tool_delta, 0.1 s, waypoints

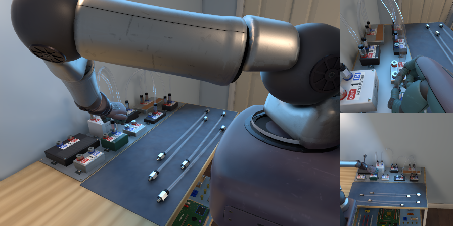R -242 354 744, -37 81 46, 78 0 62, 1, tips 18 33 107, 19 56 109, 7 44 74, -9 40 65, -21 39 60. Base. Camera 451, -1 40 91, 100 3 0

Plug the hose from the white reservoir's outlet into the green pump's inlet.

R493499509500500500499t502520487i504482486m500500498r499500497l500500498 B500500500
